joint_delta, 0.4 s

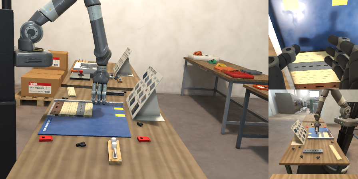R joints 13 38 -13 128 22 19 64, 425 -167 74, -1 0 -100, -47 -88 1, 63, tips 0 -44 176, 30 43 178, 0 42 178, -30 42 178. Torso joints 906. Base. Camera -182 -1709 541, 46 85 -23, 89 -46 9

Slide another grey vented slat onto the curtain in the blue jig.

R443504585466321508341501t500500500i500500500m500500500r500500500
